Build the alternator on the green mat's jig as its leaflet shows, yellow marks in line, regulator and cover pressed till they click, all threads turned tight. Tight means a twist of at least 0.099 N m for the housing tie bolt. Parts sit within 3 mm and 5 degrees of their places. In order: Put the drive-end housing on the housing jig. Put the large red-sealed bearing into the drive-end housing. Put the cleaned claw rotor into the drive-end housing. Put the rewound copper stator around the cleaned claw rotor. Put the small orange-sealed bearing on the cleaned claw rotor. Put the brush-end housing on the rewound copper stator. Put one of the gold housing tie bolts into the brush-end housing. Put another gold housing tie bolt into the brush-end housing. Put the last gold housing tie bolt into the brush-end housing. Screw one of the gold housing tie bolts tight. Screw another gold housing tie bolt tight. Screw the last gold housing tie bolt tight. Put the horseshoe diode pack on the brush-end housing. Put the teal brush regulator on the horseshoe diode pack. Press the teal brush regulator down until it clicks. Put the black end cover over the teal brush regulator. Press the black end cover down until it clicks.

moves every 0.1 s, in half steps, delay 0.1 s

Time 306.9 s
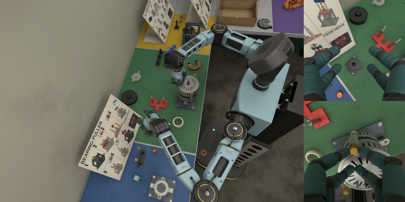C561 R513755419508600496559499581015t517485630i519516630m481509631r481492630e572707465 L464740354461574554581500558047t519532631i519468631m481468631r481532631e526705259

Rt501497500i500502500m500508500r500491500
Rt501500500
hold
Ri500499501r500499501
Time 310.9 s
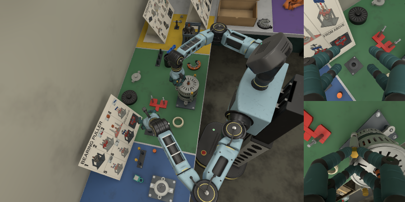C561 R511756419505600493586499551006t519489630i519512631m481505630r481496630e572706465 L464740354461574554581500558047t519532631i519468631m481468631r481532631e526705258

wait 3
R509494491t500511495i500481491m500484491r500516491
Rt499500500i500499500m500501500r500501500
Rt500498500i500502500m500502500r500498500
Rt500497500i500504500m500503500r500496500
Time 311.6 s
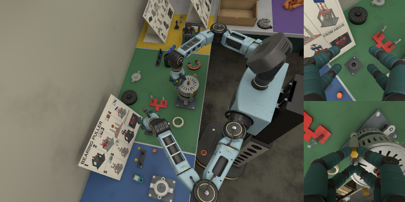C561 R511756419505600493587499550008t519488631i519512632m481506630r481495630e572707465 L464740354461574554581500558047t519532631i519468631m481468631r481532631e526705258

R506496495t500494499i500507499m500509500r500489500
Rt499493499i500508499m500509500r500489500
Rt499494500i500507499m500508500
Rt500500501i500501500
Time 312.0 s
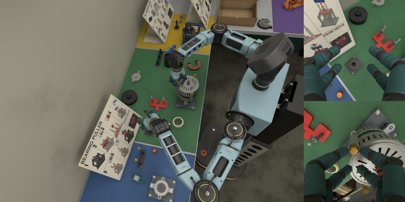C561 R512755417505600493586499550021t519481630i519518631m481514631r481486631e572707465 L464740354461574554581500558047t519532631i519468631m481468631r481532631e526705258

hold
Ri500498500
R502500504t500501500m500501501
Rr500499501
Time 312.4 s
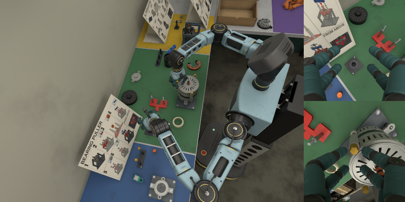C561 R512755418505600493586499550022t519481631i519519631m481518631r481482631e572707465 L464740354461574554581500558047t519532631i519468631m481468631r481532631e526705259

Ri500499500
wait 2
R509498505501462502500
R513498509501422502500t500506500i500496501m500494500r500506500
R515502513500392500500
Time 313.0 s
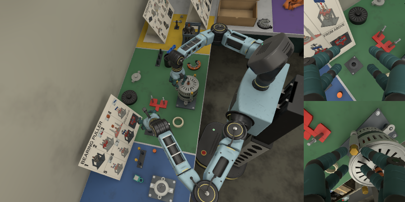C561 R512755418506600493584499555021t519481631i519519631m481519631r481481631e572707465 L464740354461574554581500558047t519532631i519468631m481468631r481532631e526705259

R513506514500390500500t500506500i500495500m500494500r500506500
R510506511500422500500t500500499i500494500m500494500r500506500
Ri500494500m500494500r500506500
Ri500499500m500494500r500506500
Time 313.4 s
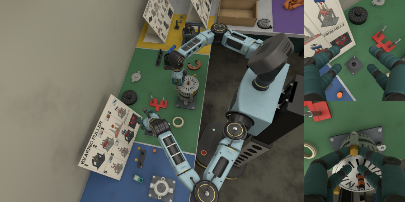C561 R514756420508600497538499592012t519486632i519514631m481512632r481488632e572707465 L464740354461574554581500558047t519532631i519468631m481468631r481532631e526705259

Rm500494499r500506499
Rt500509497i500486494m500488494r500512494
R502500499t500517493i500474486m500478486r500522486
R503500501500502500500t500522489i500466478m500470478r500530478
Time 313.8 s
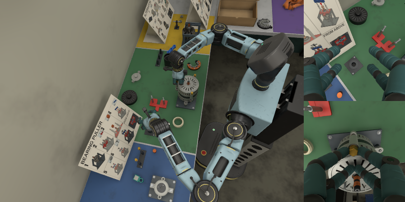C561 R514756421508600498533499594010t519485631i519512631m481506631r481494631e572707465 L464740354461574554581500558047t519532631i519468631m481468631r481532631e526705259

hold
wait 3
R504498498
hold
hold
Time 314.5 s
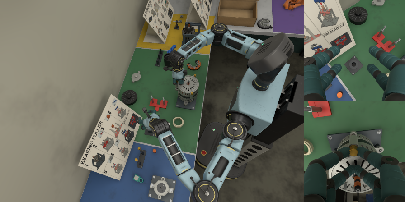C561 R514756420509600498534499594007t519487630i519511631m481505630r481495630e572707465 L464740354461574554581500558047t519532631i519468631m481468631r481532631e526705259

R502496495498530501500
R499496489498562501500
R497494488500584500500
R495492489500588500500
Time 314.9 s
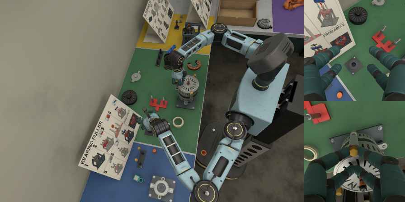C561 R513756420508600496553500585007t518487630i519511631m481505630r481495630e572707465 L464740354461574554581500558047t519532631i519468631m481468631r481532631e526705258

R498492490500564500500
hold
hold
hold
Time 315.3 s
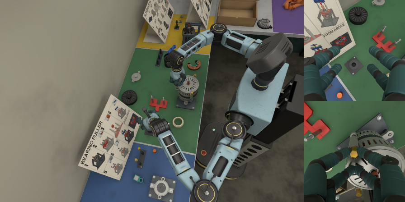C561 R512756419506600494579499562007t519487630i519511631m481505630r481495630e572707465 L464740354461574554581500558047t519532631i519468631m481468631r481532631e526705258

hold
hold
R503494492500534500500
R499494489500564500500
R499494489500560500500
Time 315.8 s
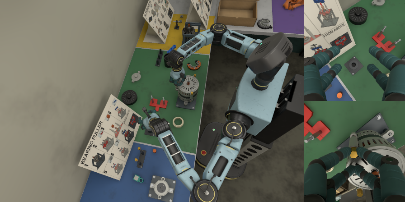C561 R512756419506600493582499557006t519488629i519510631m481505630r481495630e572707465 L464740354461574554581500558047t519532631i519468631m481468631r481532631e526705258

hold
R504494489499512503500
hold
hold
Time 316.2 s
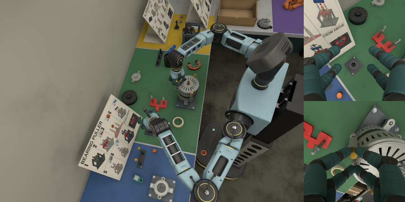C561 R511756419504600492594499534005t519488629i519509631m481505630r481495630e572707466 L464740354461574554581500558047t519532631i519468631m481468631r481532631e526705258

hold
R504494489500510500500
R503494488500520500500
R503494488500518500500
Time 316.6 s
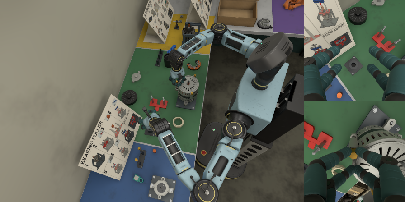C561 R511756419503600492595500533005t519488629i519509631m481505630r481495630e572707466 L464740354461574554581500558047t519532631i519468631m481468631r481532631e526705258

hold
hold
R506494488
hold
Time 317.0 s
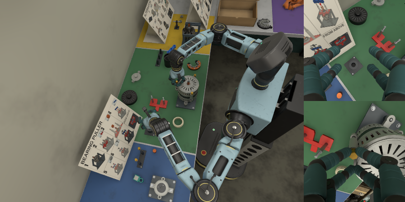C561 R510756419503600492597499525005t519488629i519509631m481505630r481495630e572707466 L464740354461574554581500558047t519532631i519468631m481468631r481532631e526705258

hold
Rt500510496i500482491m500484491r500516491
R506492488t500501500i500501500m500501500r500501500
Rt500498500i500502500m500502500r500498500
Rt500496500i500504500m500504500r500496500
Rt500494500i500507500m500509500r500490500
Rt500493500i500507499m500509500r500490500
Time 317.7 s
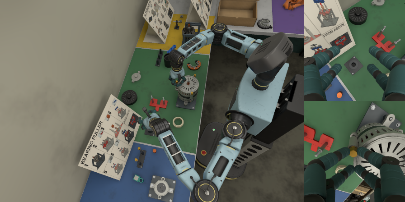C561 R511755418503600492597499525012t519485630i519513631m481508630r481493630e572707466 L464740354461574554581500558047t519532631i519468631m481468631r481532631e526705258

Rt500495501i500505500m500508501r500492501
Rt500501501i500502500
Rr500497500
Rr500498500
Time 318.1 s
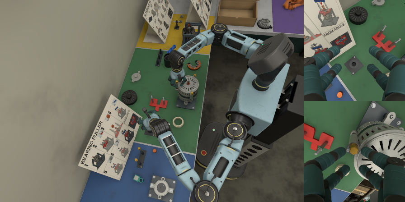C561 R511755417503600492597499525024t519479631i519519631m481517631r481483631e572707465 L464740354461574554581500558047t519532631i519468631m481468631r481532631e526705258

Rm500501500
R503498501
hold
hold
R506468508
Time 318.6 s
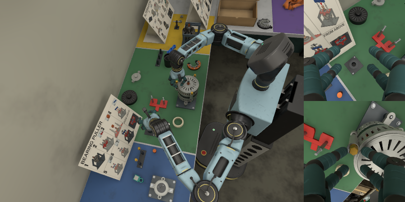C561 R511755417503600492597499525021t519481631i519519631m481518631r481481631e572707465 L464740354461574554581500558047t519532631i519468631m481468631r481532631e526705259

R511438515t500494500i500506500m500506500r500494500
R523432535t500482500i500518500m500518500r500482500
R536448558503500501500t500471500i500529500m500529500r500471500
R548476583t500465500i500536500m500536500r500464500
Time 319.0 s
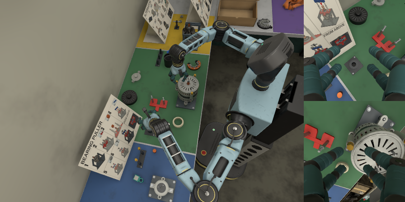C561 R513746421502600492597500525043t519470631i519529631m481528632r481471631e574704467 L464740354461574555581500558047t519532631i519468631m481468631r481532631e526705259

R557500601504498500500t500474500i500530500m500531500r500469500
R559522607t500483499i500519499m500520499
R560542604504498500500r500491499
R558558599504498500500
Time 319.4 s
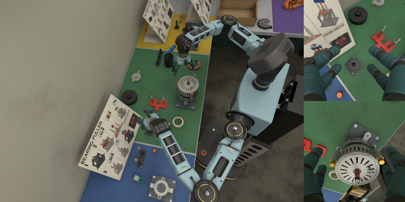C561 R522747438501600494597500526108t519437631i519562632m481562632r481437632e586704476 L464740354461574555581500558047t519532631i519468631m481468631r481532631e526705259

R556570595504498500500
R554576592504498500500
R553578592504498500500e577520523
R553578592504498500500e570516518
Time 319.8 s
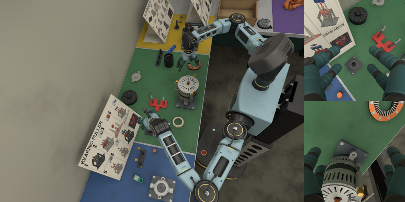C561 R531759454501600496596500527112t519436631i519563631m481564631r481436631e600709483 L464740354461574555581500558047t519532631i519468631m481468631r481532631e526705258

R554578592504498500500
R553578590
R553576590504498503500
R550578587505498502500
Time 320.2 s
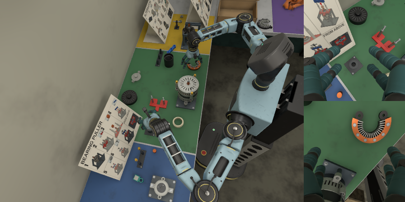C561 R540773470501600498596500528112t519436631i519564631m481564631r481436631e613712486 L464740354461574554581500558047t519532631i519468631m481468631r481532631e526705259

R547574580
R532552553
R517526527
hold
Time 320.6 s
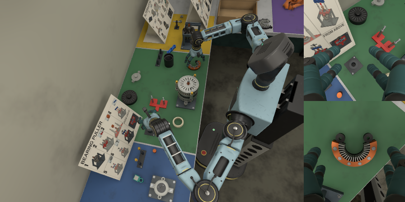C561 R547784483500600499596500529112t519436631i519564631m481564631r481436631e621714487 L464740354461574554581500558047t519532631i519468631m481468631r481532631e526705259

R503500501
hold
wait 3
R500500496
hold
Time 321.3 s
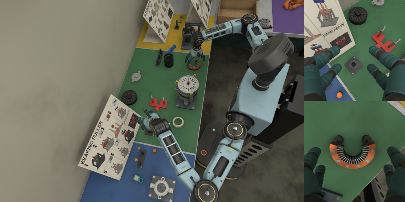C561 R547785483500600500596500529112t519436631i519564631m481564631r481436631e622714487 L464740354461574554581500558047t519532631i519468631m481468631r481532631e526705259

hold
R501498497
hold
hold
hold
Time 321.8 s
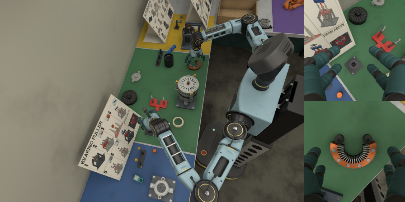C561 R547785483500600500596500529112t519436631i519564631m481564631r481436631e622714487 L464740354461574554581500558047t519532631i519468631m481468631r481532631e526705259

R501518497
R500538496
R500546496
R499542498
R502532499
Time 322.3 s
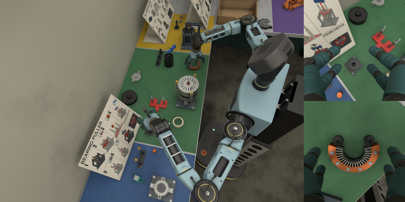C561 R546790482500600500596500529112t519436631i519564631m481564631r481436631e620716486 L464740354461574554581500558047t519532631i519468631m481468631r481532631e526705259

R502524499
hold
R502506499
hold
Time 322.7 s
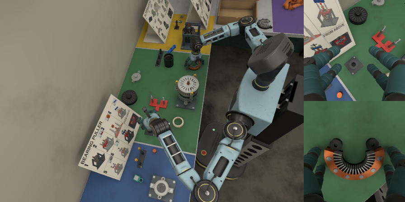C561 R546794482500600500596500529112t519436631i519564631m481564631r481436631e620718486 L464740354461574554581500558047t519532631i519468631m481468631r481532631e526705259

Rt500506500i500494500m500495500r500505500
Rt500512500i500488500m500489500r500511500
Rt500512500i500489500m500489500r500511500
Rt500511500i500489500m500490500r500510500
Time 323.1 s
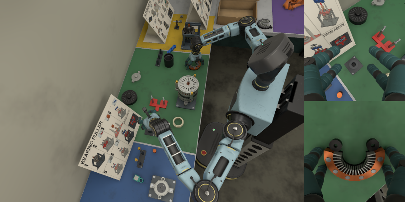C561 R546795482500600500596500529100t519442631i519558632m481559632r481441632e620718486 L464740354461574554581500558047t519532631i519468631m481468631r481532631e526705259

Rt500506501i500491501m500493501r500507501
Rt500520502i500467501m500472501r500528501
Rt500535498i500446492m500451493r500548493
Rt500540495i500439487m500446488r500553488
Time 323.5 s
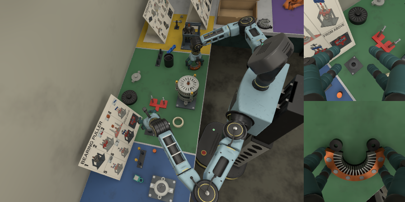C561 R546795482500600500596500529091t519447631i519554631m481550632r481452632e620718486 L464740354461574554581500558047t519532631i519468631m481468631r481532631e526705259

Rt500539496m500448489
Rm500448488
Ri500440487
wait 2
R500464496500502500500
R500430491500508500500
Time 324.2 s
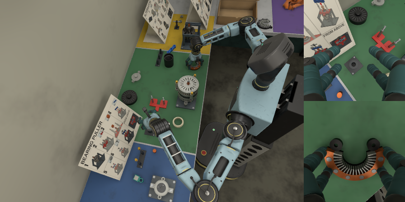C561 R546795482500600500596500529089t520448631i519554631m481548633r481453633e620718486 L464740354461574554581500558047t519532631i519468631m481468631r481532631e526705259

R496406478500520500500
R493402466500532500500e497470504
R488406451500544500500e486472502
R483412441500554500500
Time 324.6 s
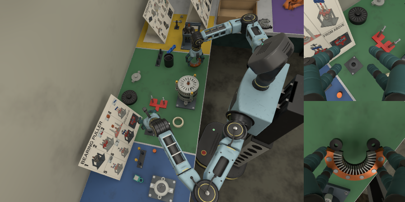C561 R545780478500600500599500516089t520448631i519554631m481548633r481453633e621714487 L464740354461574554581500558047t519532631i519468631m481468631r481532631e526705259

R481414436500560500500
R480414434499562498500
R481414432499562498500
R481414432499562498500
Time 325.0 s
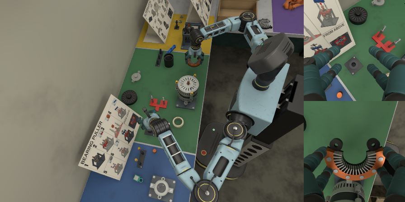C561 R541765468499600500598501481089t520448631i519554631m481548633r481453633e617710487 L464740354461574554581500558047t519532631i519468631m481468631r481532631e526705259

R481414432500562500500
R481416432500562500500
R480418434500562500500
R480422434497562499500
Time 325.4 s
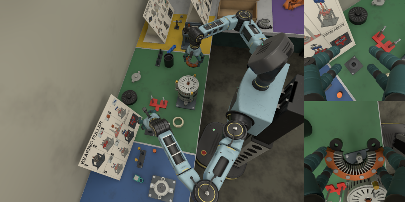C561 R538750456500600501584501446089t520448631i519554631m481548633r481453633e609706486 L464740354461574554581500558047t519532631i519468631m481468631r481532631e526705259

R482434433497560499500e446468484
R482450433498560501500
R482464433500560500500
R482476433500562500500
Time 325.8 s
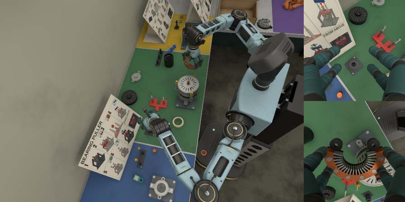C561 R534740445500600501559501420089t520448631i519554631m481548633r481453633e600701483 L464740354461574554581500558047t519532631i519468631m481468631r481532631e526705259

R482482433498562501500
R483486435498562501500
R483490435498562501500t499539496i501439487m501448488r501551488
R483496435498560501500
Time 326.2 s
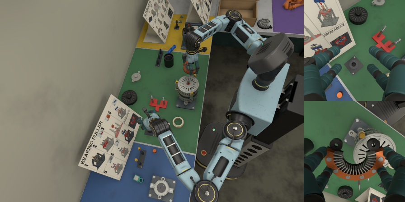C561 R530737433500600501526501403089t520448631i519554631m481548633r481453633e591698479 L464740354461574554581500558047t519532631i519468631m481468631r481532631e526705259

R483498435500560500500
R484502437500558500500
R486516447498550501500
R490534460498538501500
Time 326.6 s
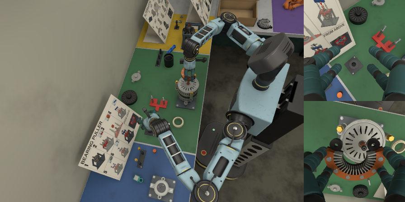C561 R527737422501600501490501401089t519448631i519554631m481548633r481453633e582697474 L464740354461574554581500558047t519532631i519468631m481468631r481532631e526705259

R496558478498522501500
R499570489499512503500
R503554496
R504528500i501439487m501448488r501550488
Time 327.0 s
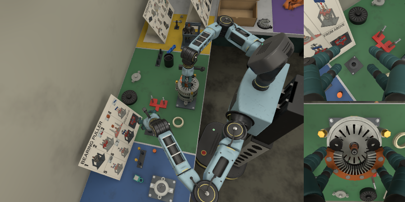C561 R525747418500600500476501403089t519448631i519554631m481548633r481453633e579700471 L464740354461574554581500558047t519532631i519468631m481468631r481532631e526705259

Ri501439487m501448488r501550488
Ri501439487m501448488r501550488
Ri501439487m501448489r501550488
Ri501439487m501448489r501550488
Ri501439487m501448488r501550488
Ri501439487m501448488r501550488
R504498503i501439487m501448488r501550488
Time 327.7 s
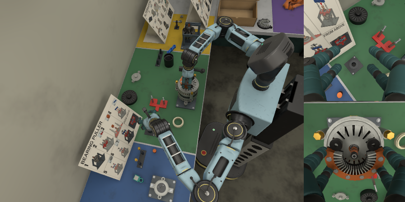C561 R526750418500600500476500403089t519448631i519554631m481548633r481453633e579702472 L464740354461574554581500558047t519532631i519468631m481468631r481532631e526705259

Ri501439487m501448489r501550488
Rt499539496i501439487m501448489r501550488
Ri501439487m501448488r501550488
Ri501439487m501448488r501550488
Ri501439487m501448489r501550488
Ri501439487m502449489r502550488
R503500501i501439487m502449489r502550488
R504504500500498500500i501439487m502449489r502550488
R504508500i501439487m502449489r502550488
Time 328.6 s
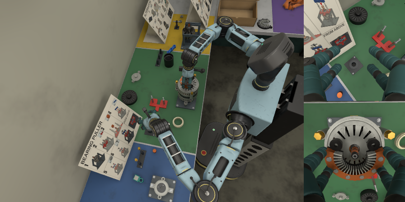C561 R526750418500600500476500403089t519448631i519554631m481548633r481453633e579702472 L464740354461574554581500558047t519532631i519468631m481468631r481532631e526705259

R505510502i501439487m502449489r502550488
R504510503i502439487m502449489r502550488
R503510501i502439487m502449489r502550488
R503512501i502439487m502449489r502550488
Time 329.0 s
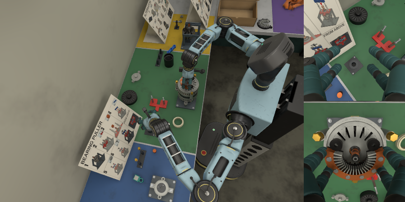C561 R526752418500600500477500403089t519448631i519554631m481548633r481453633e580703472 L464740354461574554581500558047t519532631i519468631m481468631r481532631e526705259

R502512499i502439487m502449489r502550488
R503512501i502439487m502449489r502550488
R504510500i502439487m502449489r502550488
R504510500i502439487m502449489r502550488
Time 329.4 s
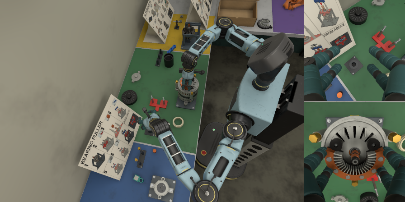C561 R526754418500600500477500403089t519448631i519554631m481548633r481453633e580704472 L464740354461574554581500558047t519532631i519468631m481468631r481532631e526705259

R504510500i502439487m502449489r502550488
R503508501i502438487m502449489r502550488
Ri502438487m502449489r502550488
R503498501i502439487m502449489r502550488
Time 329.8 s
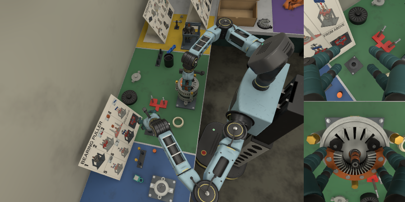C561 R526755418500600500477500403089t519448631i519554631m481548633r481453633e580704472 L464740354461574554581500558047t519532631i519468631m481468631r481532631e526705259

Ri502438487m502449489r502550488
Ri502438487m502449489r502550488
Ri502438487m502449489r502550488
Ri502438487m502449489r502550488
Ri502438487m502449489r502550488
Rt499538496i502441488m502451490r502548489
